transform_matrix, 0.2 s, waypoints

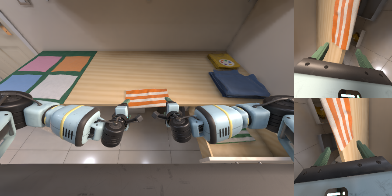R 497 -110 838, 83 6 -55, 55 0 83, 83. L 481 104 840, 83 -8 -56, -56 1 -83, 84. Base. Head 0 52. Camera 190 0 1302, 62 0 -78, 0 -100 0
right matrix: -0.046 0.552 0.832 0.497 0.998 0.000 0.055 -0.110 0.031 0.834 -0.552 0.838; gripper: 0.083
left matrix: -0.065 -0.558 0.828 0.481 -0.997 0.005 -0.075 0.104 0.038 -0.830 -0.556 0.840; gripper: 0.084
base: 0.000 0.000 0.000
head: 0.000 0.899

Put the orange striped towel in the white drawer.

right matrix: -0.031 0.470 0.882 0.493 0.999 -0.002 0.036 -0.110 0.018 0.883 -0.470 0.820; gripper: 0.086
left matrix: -0.077 -0.483 0.872 0.475 -0.996 0.002 -0.087 0.104 0.040 -0.876 -0.481 0.822; gripper: 0.088
